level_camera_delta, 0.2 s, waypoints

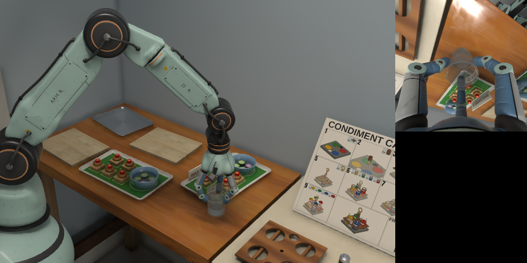R 75 765 1030, 2 100 -2, -74 3 67, 46, tips 0 -32 146, 29 17 146, -23 14 146. Base. Camera 1663, 1 48 88, 100 -3 0

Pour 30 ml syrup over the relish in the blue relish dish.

R512506491502500501485t500527489i466480481m530482480
